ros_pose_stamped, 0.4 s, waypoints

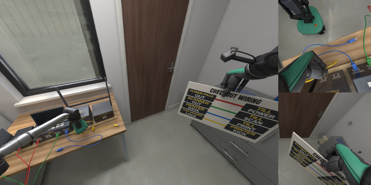R 418 -373 1289, 1 0 -100, 91 -40 1, 0, tips 15 41 124, 22 54 125, 4 53 125, -13 51 121, -27 52 108. L 504 453 898, 53 45 -72, 55 47 70, 0, tips 13 -42 124, 18 -50 125, 3 -45 123, -9 -31 79, -18 -32 72. Base. Head 0 36. Camera 88 0 1529, 81 0 -58, 0 -100 0
right_pose: {position: {x: 0.4176, y: -0.3729, z: 1.2890}, orientation: {x: 0.838, y: 0.546, z: 0.004, w: 0.002}}
right_gripper: {position: 0.0000}
right_thumb: {thumb_x: 0.0150, thumb_y: 0.0412, thumb_z: 0.1244}
right_index: {index_x: 0.0219, index_y: 0.0540, index_z: 0.1254}
right_middle: {middle_x: 0.0041, middle_y: 0.0530, middle_z: 0.1252}
right_ring: {ring_x: -0.0128, ring_y: 0.0511, ring_z: 0.1213}
right_little: {little_x: -0.0271, little_y: 0.0523, little_z: 0.1082}
left_pose: {position: {x: 0.5042, y: 0.4531, z: 0.8981}, orientation: {x: 0.389, y: 0.841, z: 0.339, w: 0.160}}
left_gripper: {position: 0.0000}
left_thumb: {thumb_x: 0.0128, thumb_y: -0.0423, thumb_z: 0.1243}
left_index: {index_x: 0.0182, index_y: -0.0496, index_z: 0.1252}
left_middle: {middle_x: 0.0029, middle_y: -0.0452, middle_z: 0.1231}
left_ring: {ring_x: -0.0090, ring_y: -0.0307, ring_z: 0.0794}
left_little: {little_x: -0.0182, little_y: -0.0318, little_z: 0.0717}
base: {forward: 0.0000, left: 0.0000, turn_left: 0.000}
head: {pan: -0.001, tilt: 0.621}

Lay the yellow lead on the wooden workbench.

right_pose: {position: {x: 0.4176, y: -0.3729, z: 1.2892}, orientation: {x: 0.838, y: 0.546, z: 0.004, w: 0.002}}
right_thumb: {thumb_x: 0.0176, thumb_y: 0.0723, thumb_z: 0.1084}
right_index: {index_x: 0.0189, index_y: 0.0310, index_z: 0.1134}
right_middle: {middle_x: 0.0045, middle_y: 0.0444, middle_z: 0.1205}
right_ring: {ring_x: -0.0109, ring_y: 0.0451, ring_z: 0.1182}
left_pose: {position: {x: 0.5061, y: 0.4511, z: 0.8648}, orientation: {x: 0.432, y: 0.833, z: 0.306, w: 0.161}}
left_thumb: {thumb_x: 0.0173, thumb_y: -0.0649, thumb_z: 0.1145}
left_index: {index_x: 0.0195, index_y: -0.0356, index_z: 0.1192}
left_middle: {middle_x: 0.0046, middle_y: -0.0386, middle_z: 0.1193}
left_ring: {ring_x: -0.0092, ring_y: -0.0303, ring_z: 0.0787}
left_little: {little_x: -0.0173, little_y: -0.0320, little_z: 0.0730}
